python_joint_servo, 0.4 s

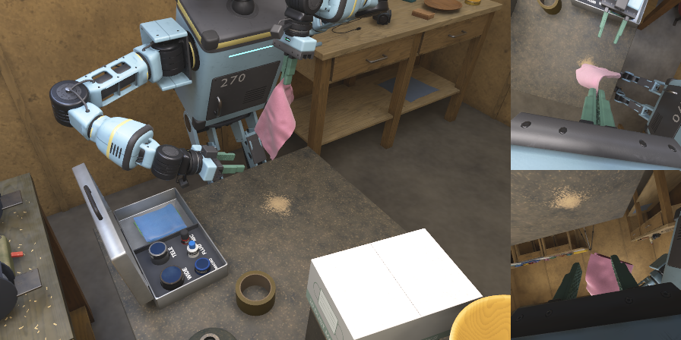R joints 111 75 -106 113 157 -47 87, 418 -213 184, 2 93 -38, -100 2 0, 50. L joints 143 11 -85 87 -60 88 -4, 422 -52 406, 3 -21 -98, -100 -10 -1, 2. Torso joints 436. Base. Camera 1237 -621 930, -66 38 -65, 50 86 0
right.servo_j([1.929, 1.308, -1.858, 1.965, 2.746, -0.819, 1.516])
right.gripper.move(0.050)
left.servo_j([2.493, 0.185, -1.486, 1.523, -1.055, 1.542, -0.065])
left.gripper.move(0.002)
torso.move(0.436)
base.move(0.000, 0.000, 0.000)

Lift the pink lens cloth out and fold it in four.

right.servo_j([1.950, 1.303, -1.852, 2.002, 2.728, -0.747, 1.583])
left.servo_j([2.507, 0.200, -1.517, 1.535, -1.070, 1.520, 0.071])
left.gripper.move(0.003)
